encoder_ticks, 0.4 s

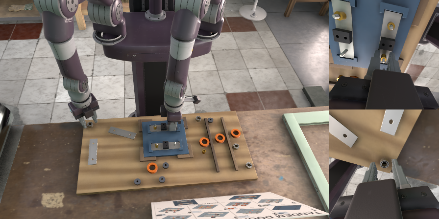R joints 22 30 38 113 -1 0 -51, 316 -291 50, 0 0 -100, 51 -86 0, 36. L joints -28 33 39 98 0 11 -62, 356 34 46, 0 0 -100, -100 0 0, 20. Torso joints 775. Base. Camera 938 -75 899, -61 8 -79, 10 100 3
2295,2388,2476,3330,2038,2044,1466,36,1734,2421,2489,3159,2047,2171,1342,20,775,0,0,2048

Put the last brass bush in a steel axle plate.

2294,2386,2479,3328,2043,2045,1462,36,1740,2382,2477,3183,2047,2200,1347,20,775,0,0,2048
